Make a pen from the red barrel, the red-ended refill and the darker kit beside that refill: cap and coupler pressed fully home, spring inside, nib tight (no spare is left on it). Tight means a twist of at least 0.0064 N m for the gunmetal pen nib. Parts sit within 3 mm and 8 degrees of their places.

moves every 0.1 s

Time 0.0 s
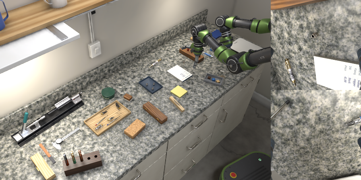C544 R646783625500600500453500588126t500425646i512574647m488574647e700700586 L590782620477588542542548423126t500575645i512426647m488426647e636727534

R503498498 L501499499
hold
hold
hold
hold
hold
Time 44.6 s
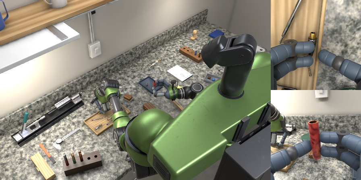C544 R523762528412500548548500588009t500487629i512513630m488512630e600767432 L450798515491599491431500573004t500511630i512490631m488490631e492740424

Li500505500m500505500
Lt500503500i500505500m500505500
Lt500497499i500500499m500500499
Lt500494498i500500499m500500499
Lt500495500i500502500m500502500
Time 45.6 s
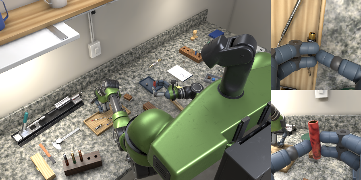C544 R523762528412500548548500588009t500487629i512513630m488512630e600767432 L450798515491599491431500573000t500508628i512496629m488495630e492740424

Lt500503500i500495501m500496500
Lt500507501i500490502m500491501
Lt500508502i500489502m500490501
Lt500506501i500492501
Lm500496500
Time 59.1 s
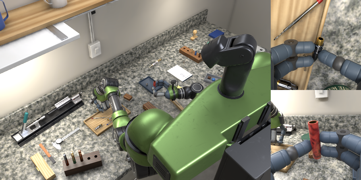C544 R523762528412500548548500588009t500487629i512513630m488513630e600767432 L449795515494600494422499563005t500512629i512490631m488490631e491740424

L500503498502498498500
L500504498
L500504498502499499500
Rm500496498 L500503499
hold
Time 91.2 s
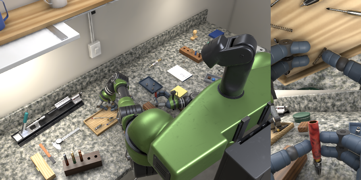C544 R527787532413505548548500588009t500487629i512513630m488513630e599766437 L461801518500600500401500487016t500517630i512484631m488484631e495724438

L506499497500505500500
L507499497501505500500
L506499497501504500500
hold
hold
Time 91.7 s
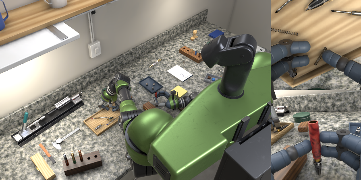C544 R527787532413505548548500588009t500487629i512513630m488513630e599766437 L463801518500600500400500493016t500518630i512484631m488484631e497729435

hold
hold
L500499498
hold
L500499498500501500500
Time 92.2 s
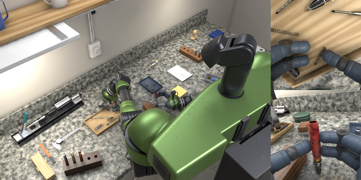C544 R527787532413505548548500588009t500487629i512513630m488513630e599766437 L463801518500600500400500493016t500518630i512484631m488484631e497729435

L500498499500505500500
L500498499500509500500
L500498499500515500500
L500498500500519500500
L501499500500520500500
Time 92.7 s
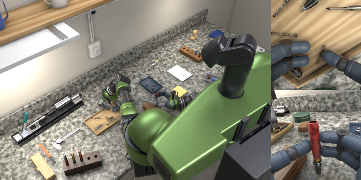C544 R527787532413505548548500588009t500487629i512513630m488513630e599766437 L463800518500600500400500506016t500518630i512484631m488484631e497732433

L501499501500519500500
L501502500500514500500
L501502499
hold
L500502498500502500500
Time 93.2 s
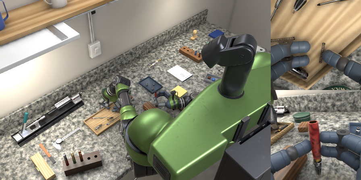C544 R527787532413505548548500588009t500487629i512513630m488512630e599766437 L464801519500600500403500524016t500517629i512484631m488484631e497735430

hold
hold
Lt500500501
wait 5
Lt500501501
hold
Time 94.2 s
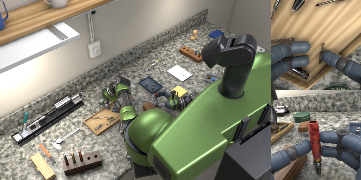C544 R527787532413505548548500588009t500487629i512513630m488512630e599766437 L463801519499600500403499525015t500516629i512484631m488484631e497735430

hold
hold
Lt500502501
hold
Lt500502502
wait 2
Lt500496501i500505500m500506500
Lt500495500
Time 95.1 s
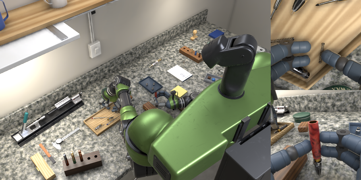C544 R527787532413505548548500588009t500487629i512513630m488512630e599766437 L463801519499600500403499525012t500515630i512486631m488486631e497735430

Lt500495500i500505500
Lt500495500i500505500m500506500
Lt500495500i500505500m500506499
Lt500496500i500505500m500506499
Lt500496501i500505500
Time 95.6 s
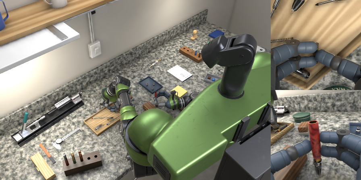C544 R527787532413505548548500588009t500487629i512513630m488512630e599766437 L463801519500600500403500525000t500508629i512493631m488495631e497735430

Lt500499499i500501499m500501499
Lt500498498i500501498m500502498
hold
Lt500497499i500503499m500503499
Lm500504499
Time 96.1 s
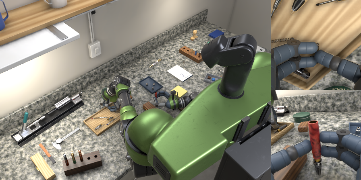C544 R527787532413505548548500588009t500487629i512513630m488512630e599766437 L463801519500600500403500525000t500507628i512494630m488494630e497735430

hold
hold
hold
L501498498
L501495498
L500490498
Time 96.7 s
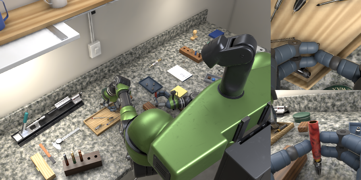C544 R527787532413505548548500588009t500487629i512513630m488513630e599766437 L464800519500600500403500525000t500507629i512495630m488495631e497736430

L500486499
R500499498 L500486499
L500487499
L500491498
hold
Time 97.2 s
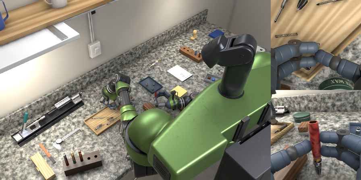C544 R527787532413505548548500588009t500487629i512513630m488513630e599766437 L464796519500600500403500525000t500507629i512495630m488495631e497736430

hold
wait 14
Lt500496498m500504497
hold
hold
hold
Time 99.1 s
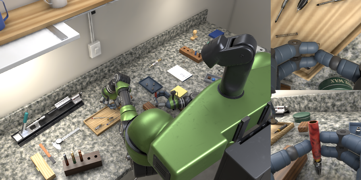C544 R527787532413505548548500588009t500487629i512513630m488512630e599766437 L464796519500600500403500525000t500507629i512495630m488495631e497736429

hold
hold
L502497499500498498500
L504494499500495496500
L509488500500491492500
L513484500499487488500
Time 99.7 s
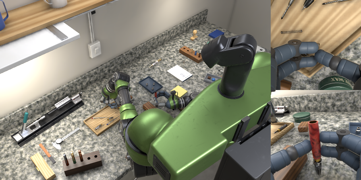C544 R527787532413505548548500588009t500487629i512513630m488513630e599766437 L465794519505600500402505519000t500507629i512495630m488495631e497735430

L517481500498484485500
L519480499498482483500
L520481499497482482500
L520482498497481481500
L520484497497481481500
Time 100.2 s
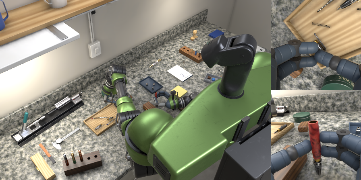C544 R527787532413505548548500588009t500487629i512513630m488513630e599766437 L472788519525597500403525498000t500507629i512495630m488495631e494729435

L520486497497481481500
L520489496497482481500
L519491497497482481500
L519493496497482481500
L518495496496482481500
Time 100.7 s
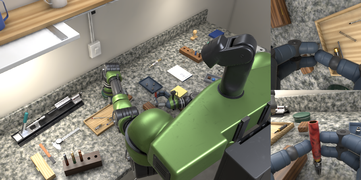C544 R527787532413505548548500588009t500487629i512513630m488512630e599766437 L481783519550587506418549471000t500507629i512495630m488495631e491725436

L519497497496482481500
L519498497496482481500
L519498498496482481500
L519499498496482481500t500496497i500501500
L519499499496483481500
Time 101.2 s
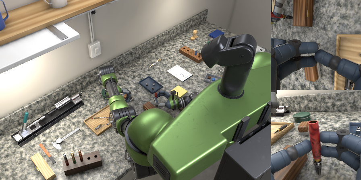C544 R527787532413505548548500588009t500487629i512513630m488513630e599766437 L489783519567573515442564450000t500507629i512494631m488495631e488725436

L519498500496483481500
L519497501495483481500
L519497501495482481500
L520496502495482481500
L520495502495483480500
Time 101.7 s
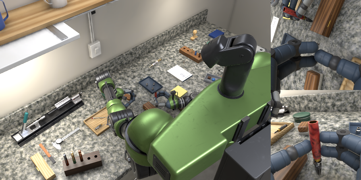C544 R526787532413505548548500588009t500487629i512513630m488512630e599766437 L497782520578556528473571436000t500507628i512494631m488495631e486727434

L519493503494483480500
L517493503494484481500
L512495501495488486500
hold
hold
